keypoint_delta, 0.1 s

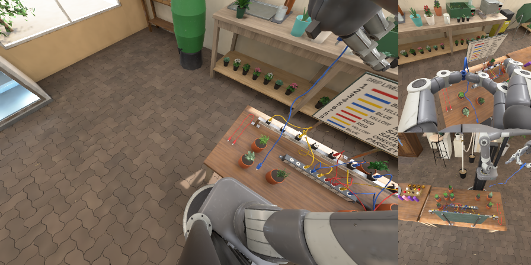R 347 153 358, 76 55 36, 46 -5 -89, 6, tips 0 -17 158, 30 95 177, 0 12 160, -30 103 173. Base. Head 35 61. Camera 858, 0 87 49, 100 0 0

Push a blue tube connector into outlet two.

R547500510515498471505498480t500515491i500499500m500479488r500504497 B500500500
